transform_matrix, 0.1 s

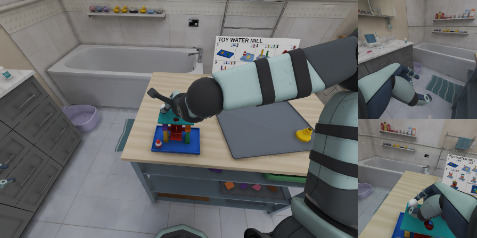R 498 -42 198, 33 54 -77, 85 -52 0, 8, tips 13 26 104, 13 54 105, 5 38 53, -9 35 47. L 379 409 152, 47 -57 -68, -77 -64 1, 30, tips 13 -10 104, 12 -69 105, 5 -36 62, -9 -34 55. Base. Head -12 48. Camera 129 -14 548, 65 -14 -74, -21 -98 0
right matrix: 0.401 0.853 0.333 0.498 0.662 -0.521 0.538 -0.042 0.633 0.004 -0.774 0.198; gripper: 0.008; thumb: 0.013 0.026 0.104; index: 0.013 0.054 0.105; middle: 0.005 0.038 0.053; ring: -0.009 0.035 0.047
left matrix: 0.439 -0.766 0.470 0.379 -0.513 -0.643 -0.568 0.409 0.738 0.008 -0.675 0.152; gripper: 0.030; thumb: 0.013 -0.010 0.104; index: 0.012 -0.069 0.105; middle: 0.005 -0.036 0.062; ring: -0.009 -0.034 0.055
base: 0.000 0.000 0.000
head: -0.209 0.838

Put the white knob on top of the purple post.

right matrix: 0.401 0.854 0.333 0.498 0.662 -0.521 0.539 -0.042 0.634 0.004 -0.774 0.188; gripper: 0.000; thumb: 0.014 0.036 0.101; index: 0.015 0.044 0.102; middle: 0.005 0.037 0.053; ring: -0.009 0.035 0.048
left matrix: 0.439 -0.766 0.470 0.379 -0.513 -0.643 -0.569 0.409 0.738 0.009 -0.675 0.152; gripper: 0.031; thumb: 0.013 -0.010 0.105; index: 0.012 -0.068 0.105
head: -0.207 0.838
